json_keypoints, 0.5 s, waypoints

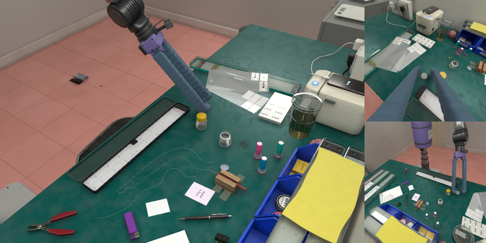R 730 -694 51, 28 -51 -81, -87 -49 1, 46. Camera -65 -1194 767, 60 46 -65, 58 -81 -3
{"arm": {"points": [696.9, -632.3, 148.1, 759.0, -677.6, 50.2, 701.7, -709.8, 50.9]}}

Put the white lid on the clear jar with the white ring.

{"arm": {"points": [697.3, -631.2, 126.4, 759.7, -676.2, 28.6, 702.0, -707.8, 28.5]}}
